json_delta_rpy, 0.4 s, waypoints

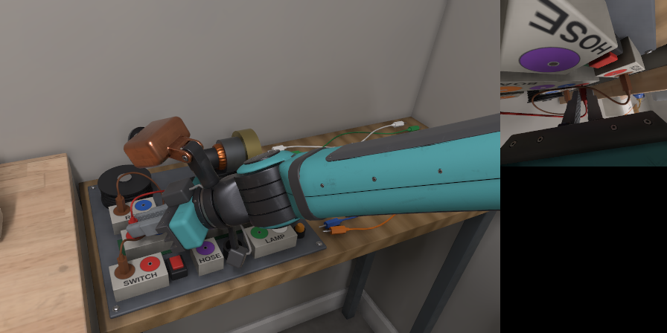R 500 473 49, 33 81 -49, -92 38 0, 13. Camera 52 408 461, 80 -18 -57, -18 -98 5

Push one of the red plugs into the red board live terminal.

{"arm": {"position": {"x": -0.1, "y": -0.3, "z": -11.2}, "rotation": {"roll": -0.4, "pitch": 0.2, "yaw": -0.1}, "grip": 0.00}}
